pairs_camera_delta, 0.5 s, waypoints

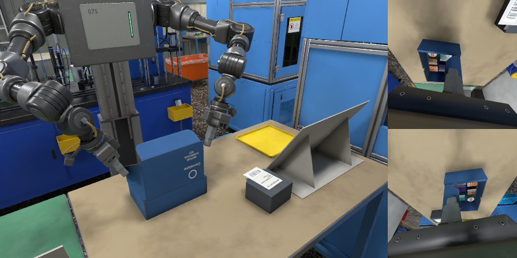R -215 131 784, 46 72 52, -56 -22 80, 0. L 50 50 929, -30 95 11, 48 25 -84, 0. Base. Camera 633, -4 -90 -43

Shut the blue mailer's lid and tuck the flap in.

R: position x=+31 y=-4 z=-3 rotation rx=+0.6 ry=+1.0 rz=+0.7 grip=+52 | L: position x=-14 y=+9 z=-28 rotation rx=+0.2 ry=+1.2 rz=+0.2 grip=+52 | base forward=+0 left=+0 turn_left=+0.0
